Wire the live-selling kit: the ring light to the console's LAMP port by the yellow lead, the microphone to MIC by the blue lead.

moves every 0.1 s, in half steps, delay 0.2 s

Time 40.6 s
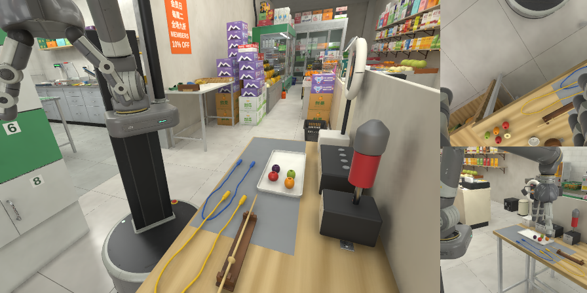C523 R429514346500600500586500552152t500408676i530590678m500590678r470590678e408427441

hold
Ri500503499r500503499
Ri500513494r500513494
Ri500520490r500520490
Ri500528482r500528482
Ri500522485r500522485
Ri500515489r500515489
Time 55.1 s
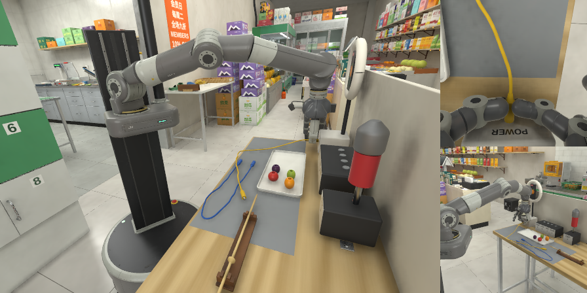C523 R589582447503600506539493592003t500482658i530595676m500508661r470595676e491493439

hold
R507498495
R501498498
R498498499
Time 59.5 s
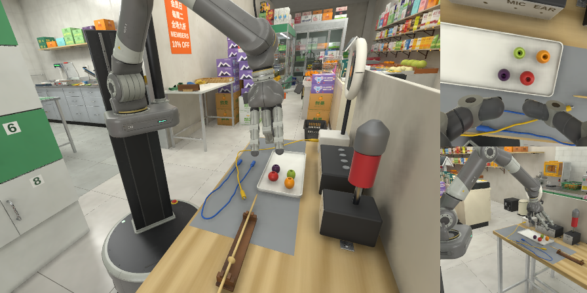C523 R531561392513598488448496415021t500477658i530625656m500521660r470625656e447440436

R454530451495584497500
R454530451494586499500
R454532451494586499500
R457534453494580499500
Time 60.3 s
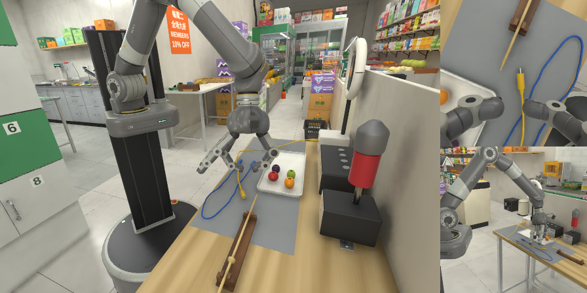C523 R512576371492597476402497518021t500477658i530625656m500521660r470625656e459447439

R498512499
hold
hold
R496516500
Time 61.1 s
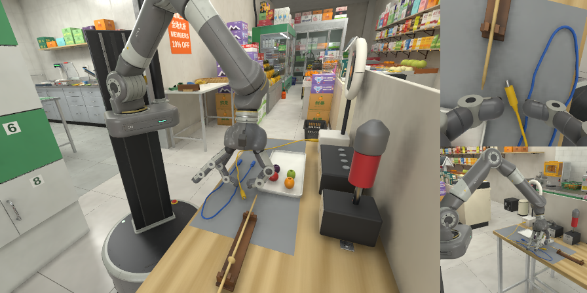C523 R510584370490597476403496524021t500477658i530625656m500521660r470625656e464452437

R498520499t500505500m500496500
R500512500t500506500m500500501
R500514500m500500501
Rm500501501
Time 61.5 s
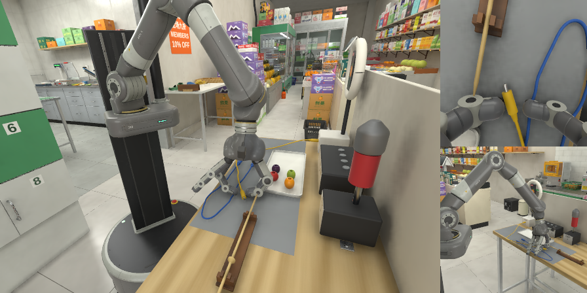C523 R509589371490597476403496524019t500479657i530625656m500520659r470625656e466453436

R500516500t500502501m500501501
Rt500502501
Rt500502501m500501502
Rt500502501m500502502
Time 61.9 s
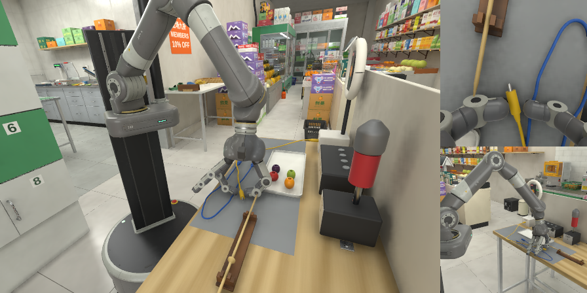C523 R510590370491597476403497523016t500483657i530625656m500522658r470625656e466454436

Rt500502501
Rt500502501
hold
Rt500502501m500502502
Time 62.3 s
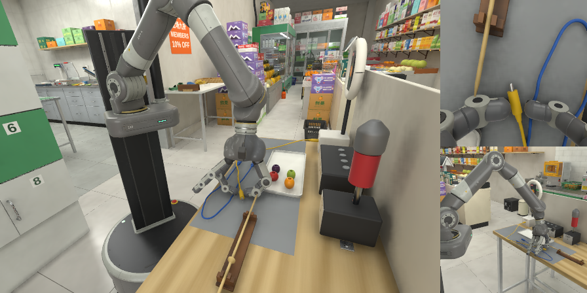C523 R510590370491597476403497523015t500485657i530625656m500523658r470625656e466454436

hold
hold
Rt500501501
Rm500502502
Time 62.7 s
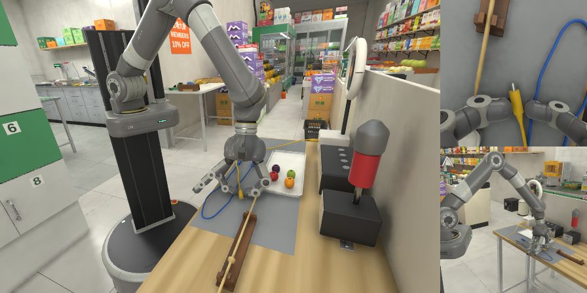C523 R510590370491597476403497523013t500487657i530625656m500523658r470625656e466454436

Rt500498500i500499501m500499501r500499501
Rt500503498i500495505m500491498r500495505
Rt500509494i500493506m500482492r500493506
Rt500513492i500493506m500476488r500493506
R502512501t500512493i500492506m500479490r500492506
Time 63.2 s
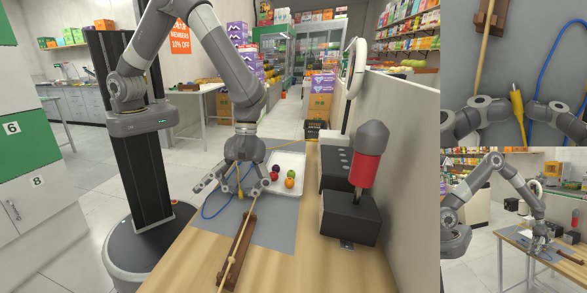C523 R509590370491597476403496524010t500488655i530623659m500521657r470623659e466454436

Rt500512494i500492506r500492506
R501502498i500492506r500492506
Rt500512493i500492505m500478490r500492505
Rt500513492i500492505m500477489r500492505
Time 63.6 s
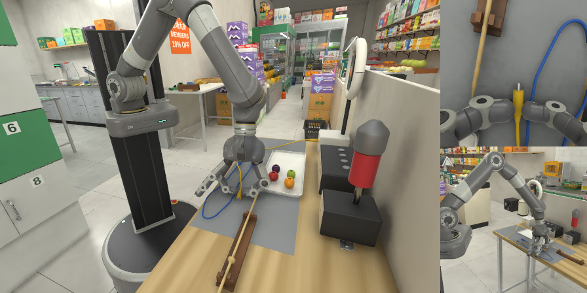C523 R509590370491597476403497523006t500489655i530613666m500519656r470613666e466454436

R500504500t500514492i500492505r500492505
R500500500i500492505r500492505
hold
Rt500515490i500497502m500476487r500497502
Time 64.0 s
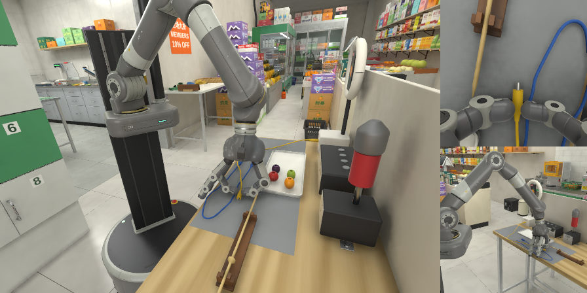C523 R509590370491597476403496524006t500489657i530603673m500518657r470603673e465453436

hold
R500500500
Rt500516489i500500499r500500499
hold
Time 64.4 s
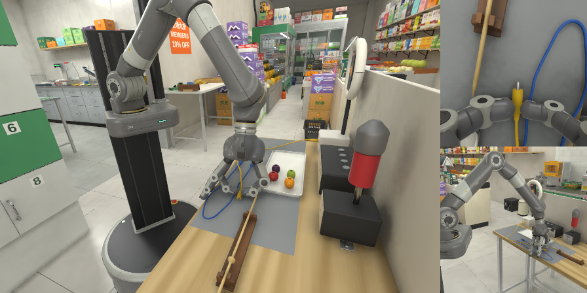C523 R509589370490597476403496524005t500489657i530601674m500518658r470601674e465453436

Ri500499500m500476486
Ri500496502r500496502
R500504500t500514490i500497501m500477487r500498501
R500512500t500505495i500508495m500486493r500508495
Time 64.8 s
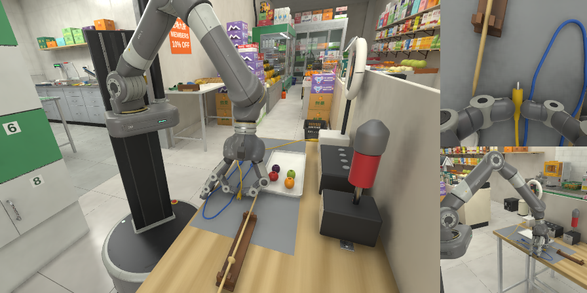C523 R509589370490597476403496523005t500489657i530601674m500518658r470601673e465453436

R502516501t500493500i500511494m500498500r500519488
R502516501t500487502i500521486m500503502r500516490
Rt500487502i500518487m500504503r500515489
Rt500487503i500514489m500505504r500510492
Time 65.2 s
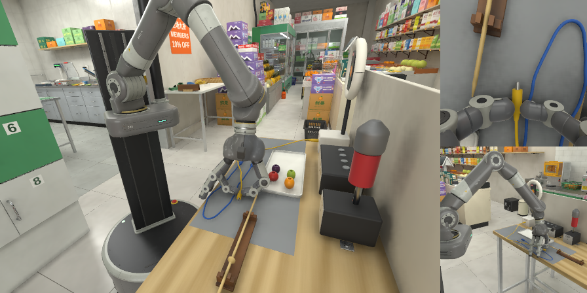C523 R509590370490597476403496524008t500486656i530611668m500517657r470614665e466454436

Rt500488503m500505505
Rt500490503m500505505
R500510500t500491503m500506505
R500500500t500493504m500506506r500501499
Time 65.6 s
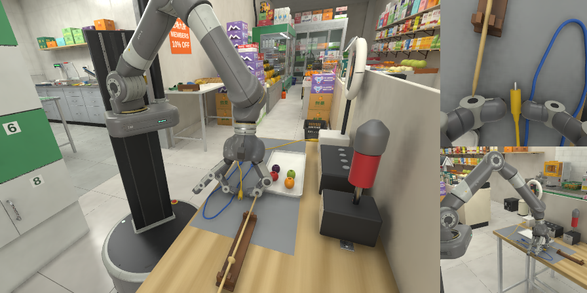C523 R509590370491597476403497523018t500478656i530624657m500519658r470624658e466454436

R500490500
R497480501t500498503m500506505
R497474501t500503500m500504502
R500476500t500506499m500498498
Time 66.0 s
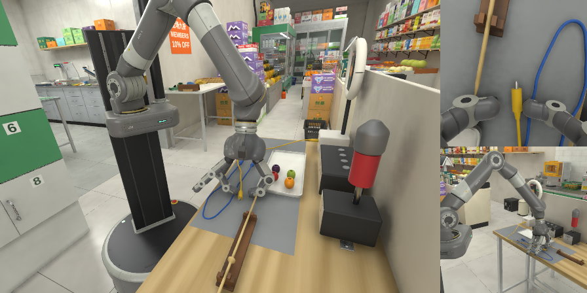C523 R509588371491597476403496523029t500471659i530625657m500523663r470625657e464452437

R500484500t500506498m500496496
Rm500496497
R500498500
hold
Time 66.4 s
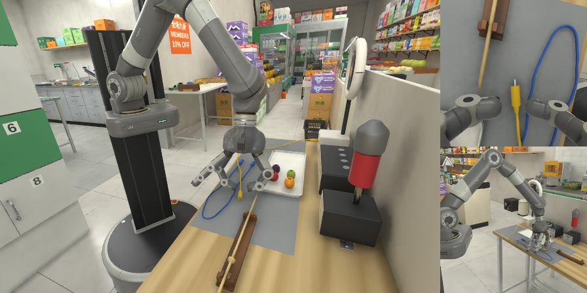C523 R509584371491597476403497524022t500476658i530625657m500522660r470625657e463450438

hold
R498506499500494500500t500498500
R496510500500488500500t500501499i500498502m500494498r500498502
R496514500500486500500t500501500i500500499m500498500r500500501
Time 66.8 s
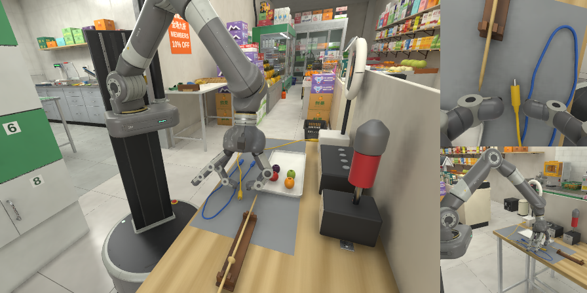C523 R509584370491597475402496520022t500476658i530625657m500521660r470625657e463450438

R496516500501486498500t500503499i500499501m500495498r500499501
R497518501501490498500t500507497i500495504m500490495r500496503
R500516500t500501500i500501499m500499500r500500499
R504510500t500501501m500504502r500504496
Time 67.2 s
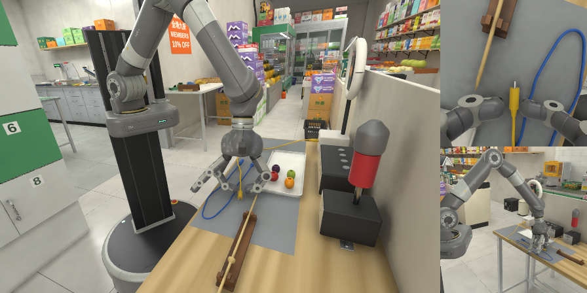C523 R509587370494597475401497512013t500479657i530623658m500515658r470622660e462451436

R510504498r500506494
R510500498
R510502498r500503497
R504506500r500503497
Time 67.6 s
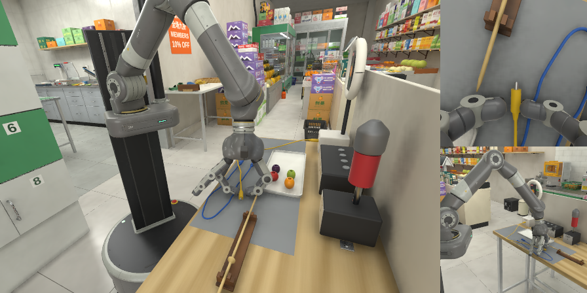C523 R510589370494597475401497512016t500479658i530624657m500519660r470620661e464452436

R497510501t500505500m500496500r500505495
R495512502m500495500
R494512499
R496514500t500503501m500496501
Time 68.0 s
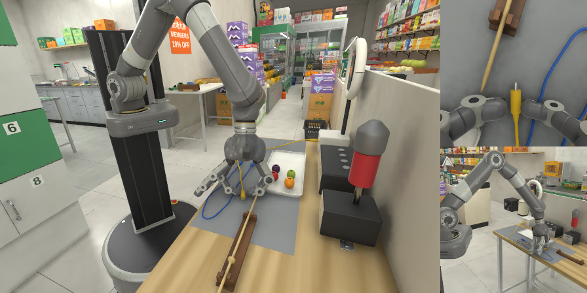C523 R511590370494597475401497512010t500483657i530624657m500516660r470619662e464453436

R496516500t500498501m500500501
Rt500504498i500497503m500490495r500504497
Rt500510494i500494505m500481489r500501500
Rt500515492i500493506m500475484r500496503
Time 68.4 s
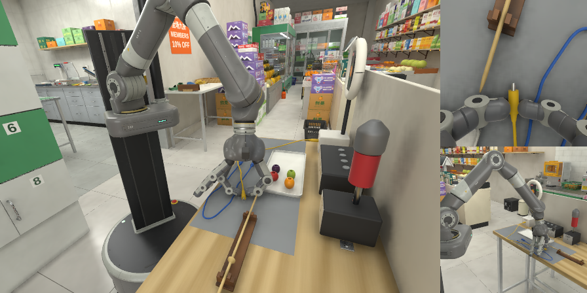C523 R511590370495597475401498512006t500484655i530623658m500513658r470620661e464453435

Ri500492506m500476485r500492506
Ri500492506r500492506
Ri500492506r500495503
R495510502i500492505m500476485
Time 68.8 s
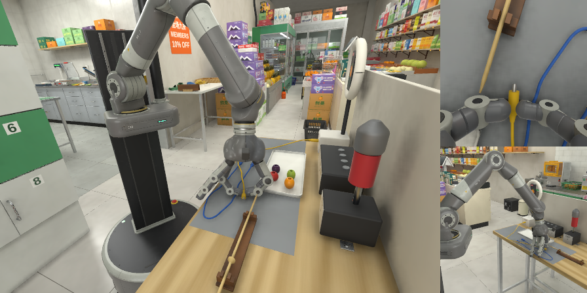C523 R511590370495597475401498512005t500485655i530614665m500512658r470610669e464453435

R496492503i500492505r500499500
R498470508498498504500t500515493i500492505m500476485
R503436524497490505500t500516492i500492505m500475484
R507414547499482506500t500513493i500492505m500479487r500503498e460450538
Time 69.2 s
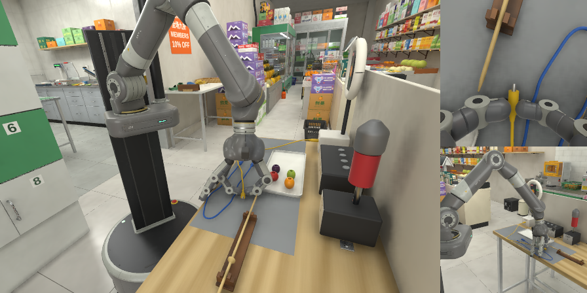C523 R510587371494597475401497511004t500485656i530606671m500512659r470604673e463451437

R510402566499474511500t500509495i500491504m500484491e451446546
R513398579498468512500t500510494i500494503m500482489
R520400587497466514500t500512493m500479487r500505497
R524406592497466514500t500514492i500498501m500477485
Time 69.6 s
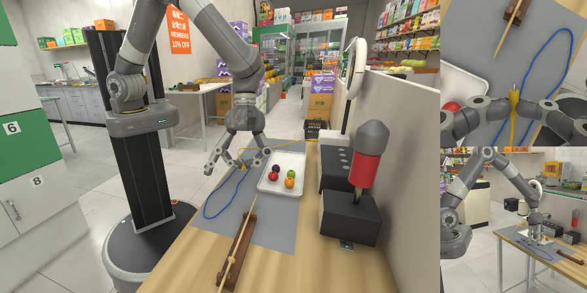C523 R513564387493596472401489490004t500485657i530596676m500512659r470602674e453440447

R535416596498466512500t500515490m500475482r500505497
R544428600499466511500i500499500
R559442603500466509500
R571460601498464508500m500475483
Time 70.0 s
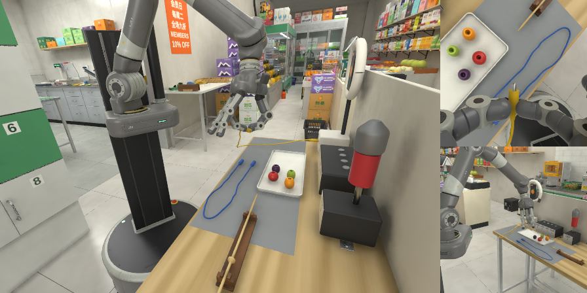C523 R521547408493594468408481465004t500485657i530594677m500512659r470607671e445433458

R586498577492458511500
R596538546484450514500
R589574502478450511500
R574594467476454508500
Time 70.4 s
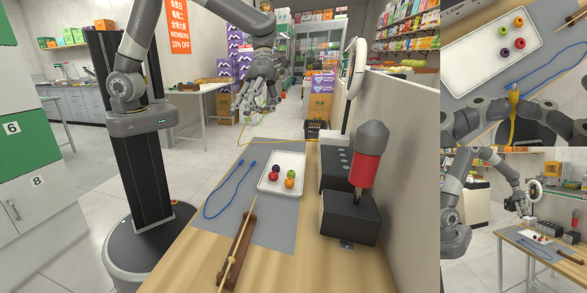C523 R541549421497591458427469438004t500485657i530594676m500512659r470607671e454438463

R562602447475458505500
R557602440474462502500
R552594444477466501500
R546580452482472500500
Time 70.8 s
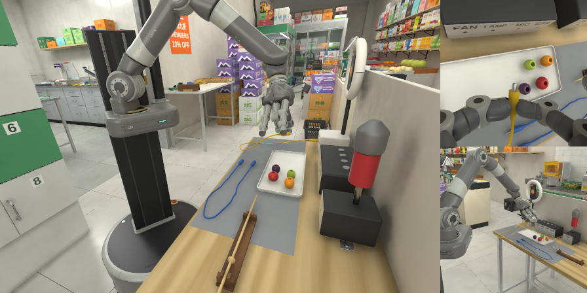C523 R554571410507581442450453427004t500485657i530594676m500512659r470607671e471452465

R536558467490482497500
R526538480495492497500
R515516490
Rt500514491m500477484
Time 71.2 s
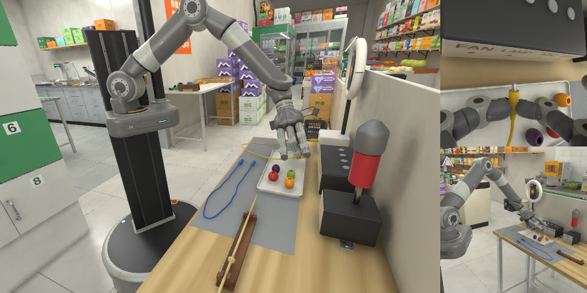C523 R562581404513578438458448425004t500485657i530594676m500512659r470607671e480463465

Rt500512492i500499500m500479486
Rt500509495i500496501m500484491r500498501
Rt500506497i500497501m500488494
R501500498502500501500i500500501r500499500
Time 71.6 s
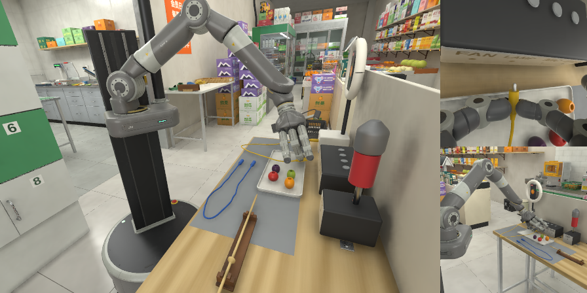C523 R562582403514577438458448426004t500485657i530593677m500512660r470607671e481463466

R504500497503502506500i500502500r500499500
R507500495504502509500t500507496i500502499r500498501
R510502494507502513500r500496502
R510502494508504515500i500501499r500495502
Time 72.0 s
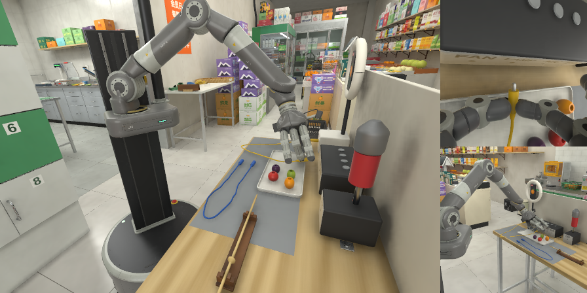C523 R563582403511579440460448425004t500485657i530593677m500512660r470604672e482465463

R511500492507506517500
R511502492507504517500r500496502
R510502494508502515500r500495502
R510500494507502513500
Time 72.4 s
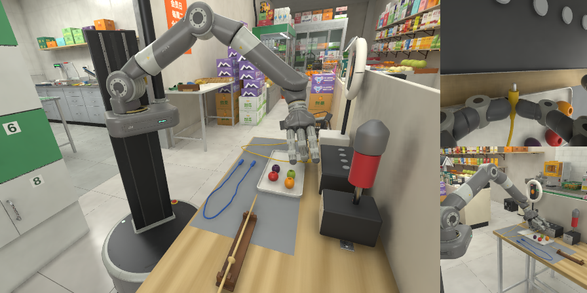C523 R565582401499583444464447423004t500485657i530594676m500512660r470599674e485471458

R510500494504502509500
R509500496502502505500
R509502496t500508495m500486491
R509500496t500510494m500483490
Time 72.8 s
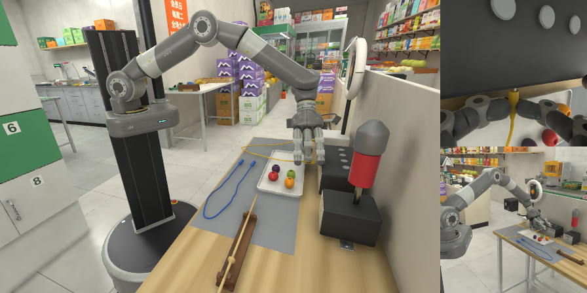C523 R567582400491584447466447422004t500485657i530595676m500512660r470594676e488477456

R509500496t500512493m500481488
R506500497t500513492i500499501m500479486
Rt500515490m500476483
Rm500475483
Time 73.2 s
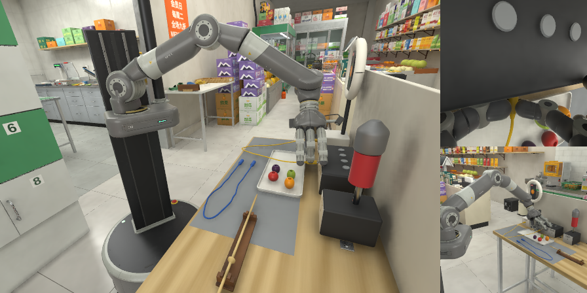C523 R569582400491584447466447422004t500485657i530596676m500512660r470594676e489479455

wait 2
R506498497
R512498495
R515498492
R515496492
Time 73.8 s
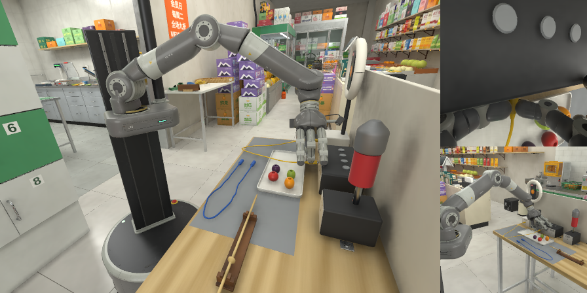C523 R569582400491584447466447422004t500485657i530596676m500512660r470594676e489480455

R519496490
R522496489
R518496491
R515496492
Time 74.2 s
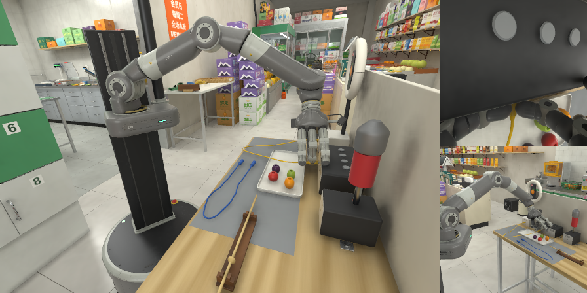C523 R570582399491584447466447422003t500485657i530596676m500512660r470594676e490481455

hold
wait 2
R515496492
hold
hold
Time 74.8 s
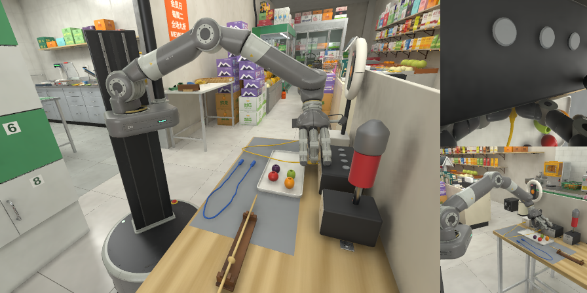C523 R571582399491584447466447422003t500485657i530596676m500512660r470594676e490482455

R514498491
hold
Rt500512493m500480487
R507498495t500504498i500499500m500493497
R499498497t500499500i500499500m500501500
